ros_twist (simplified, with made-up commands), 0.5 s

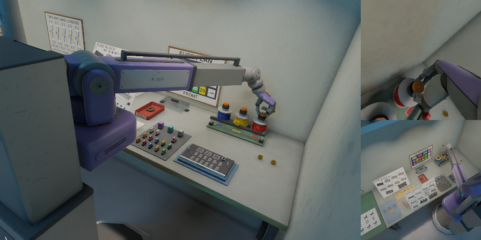R 771 -421 129, 0 0 -100, 37 -93 0, 22, tips 15 28 122, 24 66 123, 6 64 122, -8 31 75, -17 31 67. Base. Camera -396 -541 656, 77 40 -49, 50 -86 10

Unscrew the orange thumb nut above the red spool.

twist: {linear: {x: -0.001, y: 0.000, z: -0.001}, angular: {x: 0.01, y: 0.00, z: 1.34}}
gripper: {position: 0.005}
thumb: {thumb_x: -0.004, thumb_y: 0.000, thumb_z: 0.000}
index: {index_x: -0.001, index_y: -0.001, index_z: -0.001}
middle: {middle_x: 0.000, middle_y: 0.002, middle_z: 0.001}
ring: {ring_x: 0.001, ring_y: -0.004, ring_z: -0.012}
little: {little_x: 0.000, little_y: -0.001, little_z: -0.013}
cmd_vel: {linear: {x: 0.000, y: 0.000}, angular: {z: -0.002}}
